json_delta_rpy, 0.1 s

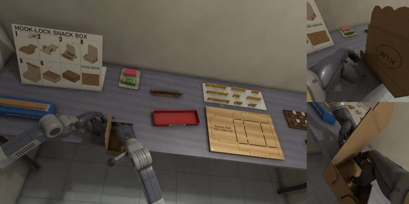R 607 -106 27, 30 17 -94, 80 49 35, 49, tips 15 15 125, 24 79 126, 6 79 126, -10 40 66, -22 39 59. L 636 -9 35, -7 -57 -82, -98 20 -6, 50, tips 15 -14 125, 24 -79 126, 6 -80 125, -10 -41 66, -21 -39 60. Base. Camera 236 -171 884, 57 -8 -82, 8 -99 15

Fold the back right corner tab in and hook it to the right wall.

{"right": {"grip": 0.62}, "left": {"position": {"x": 6.3, "y": -1.6, "z": -0.1}, "rotation": {"roll": 0.3, "pitch": -0.4, "yaw": -2.6}}}
